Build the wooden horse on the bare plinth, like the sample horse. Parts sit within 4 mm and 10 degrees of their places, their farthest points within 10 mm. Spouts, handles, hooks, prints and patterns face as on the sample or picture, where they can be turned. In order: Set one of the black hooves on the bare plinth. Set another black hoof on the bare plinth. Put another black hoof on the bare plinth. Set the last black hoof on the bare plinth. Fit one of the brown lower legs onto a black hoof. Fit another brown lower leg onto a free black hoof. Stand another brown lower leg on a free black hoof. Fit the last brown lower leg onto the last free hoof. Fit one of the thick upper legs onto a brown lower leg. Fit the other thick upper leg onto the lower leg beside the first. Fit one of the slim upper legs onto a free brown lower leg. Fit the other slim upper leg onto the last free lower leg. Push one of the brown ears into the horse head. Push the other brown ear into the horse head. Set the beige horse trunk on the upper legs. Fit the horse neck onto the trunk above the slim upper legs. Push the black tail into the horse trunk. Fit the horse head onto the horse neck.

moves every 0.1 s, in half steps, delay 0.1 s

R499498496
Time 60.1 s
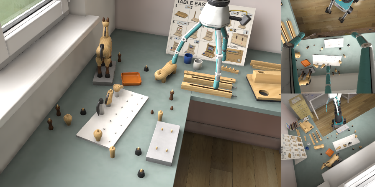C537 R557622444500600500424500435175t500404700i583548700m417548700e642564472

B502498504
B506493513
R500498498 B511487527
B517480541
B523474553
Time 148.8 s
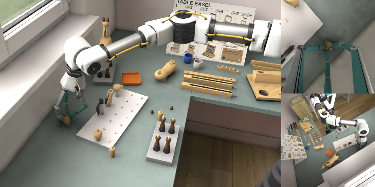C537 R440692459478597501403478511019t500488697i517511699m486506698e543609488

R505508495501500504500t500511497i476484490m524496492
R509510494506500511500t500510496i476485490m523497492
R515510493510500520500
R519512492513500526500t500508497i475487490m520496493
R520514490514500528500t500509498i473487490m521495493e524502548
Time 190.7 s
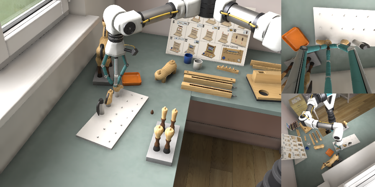C537 R482683505498600499422498438012t500489699i511506699m489507699e572601529

R499484496502500498500t500497500i501501500m499500500
Rm501499500
Rm501499500
Rm500499500
hold
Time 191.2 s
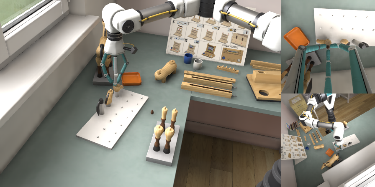C537 R482682504499600500422499438015t500486699i512507699m488507699e571600528

Rt500502500i498498500m502499500
Rt500504500i496497500m504498500
hold
Rt500501500i499500500m499500500
Rt500504498i494496497m506496497
Rt500509496i487493494m513493494
Rt500510496i486492494m514492494
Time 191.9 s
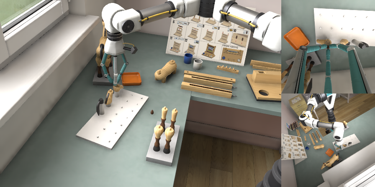C537 R482682504499600500422499438007t500490699i508505699m491505699e571600528

R501500496
R501504496t500509497
R499510496i487493495
R502512498i486492494m513492495
Rt500511496i485492493m514491494
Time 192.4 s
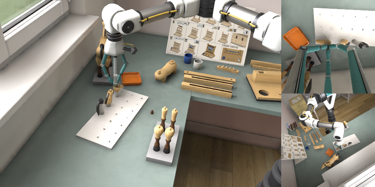C537 R481682504499600500422499438005t500491698i507504698m492505698e571601528

hold
Ri485492494
R502504498m515492494
hold
Rt500508498i489494496m511494496
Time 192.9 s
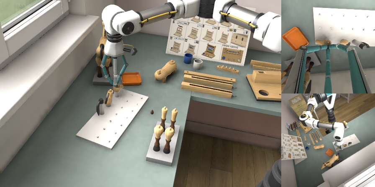C537 R481683504499600500422499438005t500491698i507504698m492504698e571601528

R502500498t500503499i496498499m504498499
R504492497t500499500i501500500m499500500
R506472497500496498500t500499500i501501500
R515454491500492498500t500498500i501501500m498501500
R540450474500484500500t500498500i502501500m498501500e521478516
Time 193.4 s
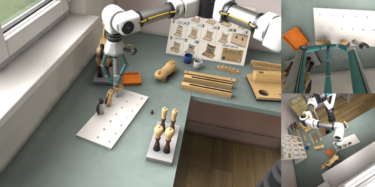C537 R482681504500600500422500437007t500490698i508505698m491505698e571600528

R571466456500476500500t500495500i506503500m495503500e538480529
R597488442500470500500t500494501i506503501m495503501
R609506434500466500500i505503501m496503501
R611522431500462500500t500497501
R613532431500462498500e549514531
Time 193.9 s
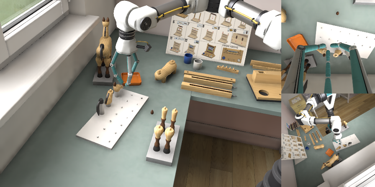C537 R498677494499600500436499423021t500483699i515508699m485508699e582598536

R609542432500462498500i501501500e541516525
R602552435500464498500
R581560447500468498500
R558562464500474498500m499500500
R531544480
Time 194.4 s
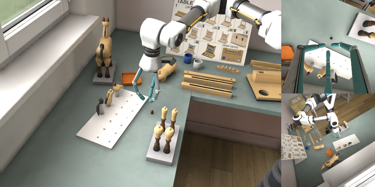C537 R520688481500600500459500409023t500482699i516509699m485509699e589603540

R515522491500492500500
hold
hold
hold
R500516498
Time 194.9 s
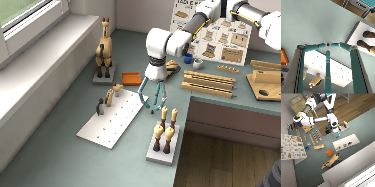C537 R522692480500600500464500407024t500482699i516509699m484509699e590604540

R502534498
R502542498
R502534498
R502520498
hold
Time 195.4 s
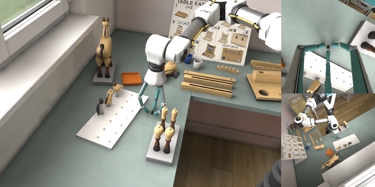C537 R522699480500600500464500407024t500482699i516509699m484509699e589608540

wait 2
Rt500502500i498499500m502499500
Rt500504500i496497500m504498500
Rt500504500m504498500
Rt500504500i496497500m504498500
Rt500504500i496498500m504498500
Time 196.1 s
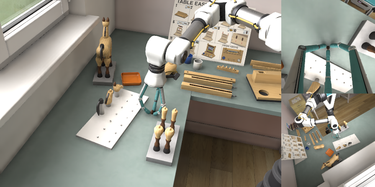C537 R522700480500600500464500407014t500487699i512506699m488507699e589608540

Rt500504500i496498500m504498500
Rt500504500i496498500m504498500
Rt500502499i496498498m504498498
hold
hold
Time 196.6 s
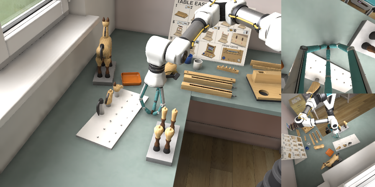C537 R522700480500600500464500407010t500489699i510505699m490506699e589608540

Rm503498499
hold
hold
R493482503500496500500
R483464509500490500500e498476500
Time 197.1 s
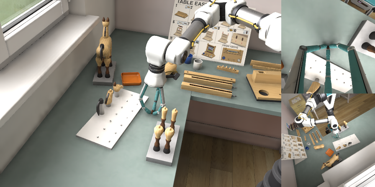C537 R522699480500600500464500407010t500489699i509505699m490506699e589608540

R459446522502482500500e491470498
R439440534502472500500e482468491
R419440546504466499500e473474485
R413442554504464501500e470476481
R409446554504462501500e465482478
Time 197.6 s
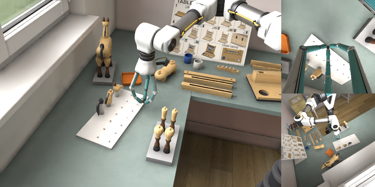C537 R509688488500600501483501401010t500489699i509505699m490506699e585602538

R409450556504462501500e460482473
R407456555504462501500e455486470
R410462552504466501500e455488468
R431482542504472499500i498498499m503497499
R451498530502480500500
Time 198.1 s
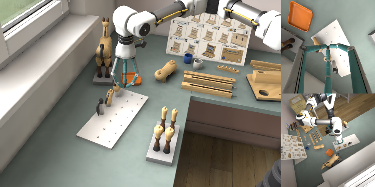C537 R489680500499600503510503401010t500489699i510505699m490506699e575598531

R474506515502488502500
hold
hold
hold
R504500501493500507500
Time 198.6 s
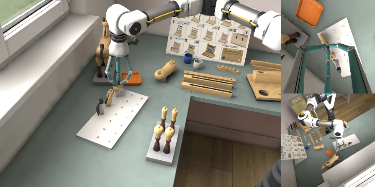C537 R486681502499600504515504401010t500488699i510505699m490505699e574599530

R505504505486500513500
R507508507486500513500
R505510503
hold
R501504496
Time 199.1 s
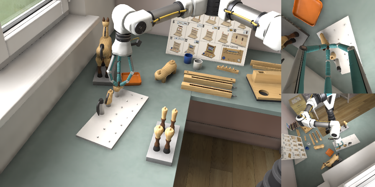C537 R486683503492600497515498401010t500488699i510505699m490505699e579601534

hold
hold
hold
Ri498499499m502499499
R502500498t500501500i499500500m501500500
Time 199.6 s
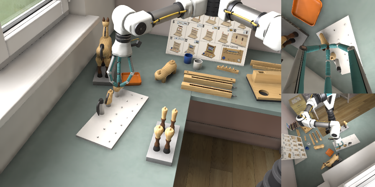C537 R486683503492600497515498401010t500488699i510505699m490505699e579601534

Rt500499500i501500500m499500500
R500500498500500498500t500498500i501501500m499500500
R500492498502500491500i502501500m499500500
R497484496505500485500
Rm499501500
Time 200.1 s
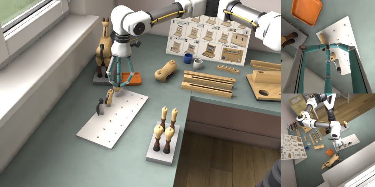C537 R486683503497600498515499401013t500486699i512506699m489506699e576601532

Rm499501500
R502494498502500498500t500499500i500501500
hold
hold
Rt500502500i498499500m503499500
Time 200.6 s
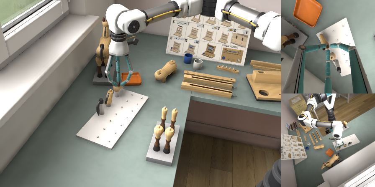C537 R486682503500600500515500401015t500486699i512507699m488507699e574600530

Rt500504500i496498500m504498500
Rt500504500m504498500
R502498498t500504500i497498500
Rt500504499i495497498m506497498
Rt500508497i489493495m512493495
Rt500512495i483490492m518490492
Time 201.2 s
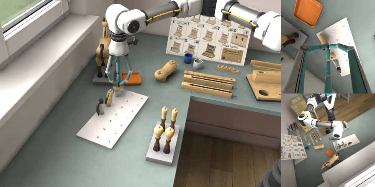C537 R486682503500600500515500401007t500490699i508505699m492505699e574600530

Ri484491493m516490492
hold
R500502498
R499506496m515491493
R499512496
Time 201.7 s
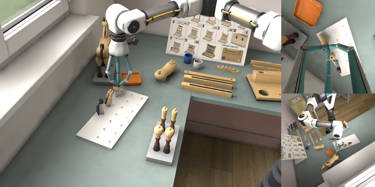C537 R486682503500600500515500401004t500491698i507505699m494504698e574600530

R502514498
R502512498
hold
hold
R502500498t500505498i492496497m507495497
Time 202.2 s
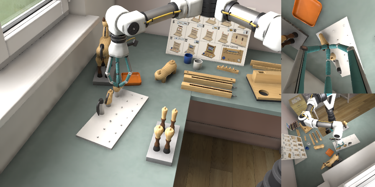C537 R486683502500600500515500401004t500491698i508505698m494504698e574601530

R502492500t500501500i499500500m500500501
R507474503t500499500i501501500m499501500
R514456509500502500500t500498500i501501500m499501500e512478508
R536450530500506502500t500498500i502501500m499501499
R559456552500508500500t500494500i506503500m494503500
